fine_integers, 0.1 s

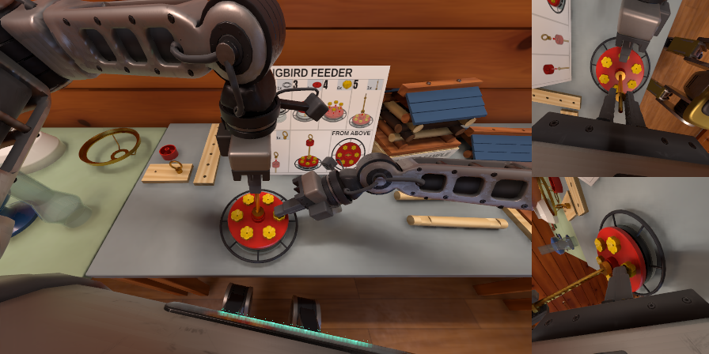R 311 12 73, -13 74 -65, 13 -64 -76, 0. L 300 63 190, 0 0 -100, -99 -17 0, 17. Base. Head 10 52. Camera 113 13 445, 61 10 -78, 17 -99 0
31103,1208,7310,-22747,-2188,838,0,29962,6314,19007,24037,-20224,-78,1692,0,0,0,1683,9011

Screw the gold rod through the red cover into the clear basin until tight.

31084,1125,6536,-22910,-2186,908,0,30059,6331,19007,24079,-20182,-80,0,5,-1,0,1667,8987
